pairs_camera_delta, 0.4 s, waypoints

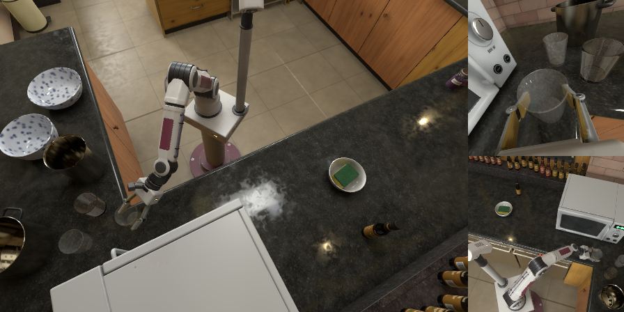R -424 250 962, -60 76 22, -71 -64 29, 79. Camera 2050, 3 -43 -90

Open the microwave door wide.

position x=-37 y=+1 z=-1 rotation rx=-0.1 ry=-0.1 rz=+0.0 grip=-1
